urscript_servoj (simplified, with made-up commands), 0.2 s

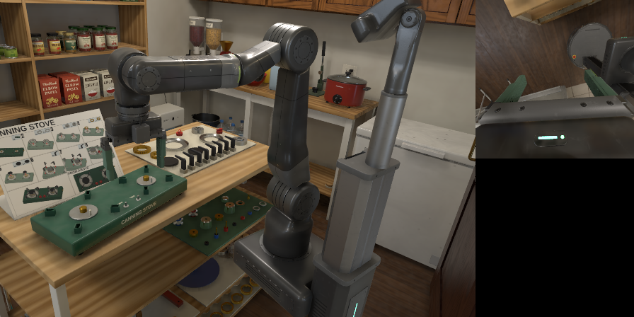R joints -85 18 71 0 91 85, 161 437 353, 0 0 -100, 0 -100 0, 110. Torso joints 505. Base. Camera -546 739 732, 69 -59 -42, -62 -78 7
servoj([-1.4891, 0.3077, 1.2470, -0.0011, 1.5883, 1.4890])
rq_move(0)
set_torso([0.505])
set_base([0.000, 0.000, 0.0000])

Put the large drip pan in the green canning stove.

set_base([0.039, -0.044, 0.0590])
